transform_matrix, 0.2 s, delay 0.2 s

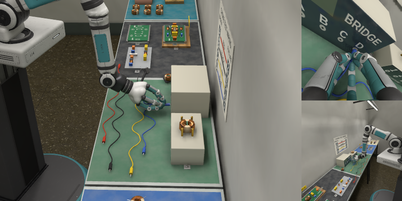R 661 113 48, 82 27 -50, 16 -95 -27, 8, tips 0 -12 147, 11 -3 148, 6 9 148, -8 11 148, -12 -4 149. Base. Camera 1148 -1272 1037, -30 78 -55, 94 35 -1
matrix: 0.548 0.155 0.822 0.661 -0.143 -0.951 0.275 0.113 0.824 -0.268 -0.499 0.048; gripper: 0.008; thumb: 0.000 -0.012 0.147; index: 0.011 -0.003 0.148; middle: 0.006 0.009 0.148; ring: -0.008 0.011 0.148; little: -0.012 -0.004 0.149
base: 0.000 0.000 0.000

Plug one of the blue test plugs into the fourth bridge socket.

matrix: 0.547 0.156 0.823 0.675 -0.143 -0.951 0.275 0.118 0.825 -0.268 -0.498 0.052; gripper: 0.000; thumb: 0.000 -0.002 0.142; index: -0.004 0.001 0.140; middle: -0.002 -0.002 0.140; ring: 0.000 -0.001 0.140; little: 0.003 0.001 0.139
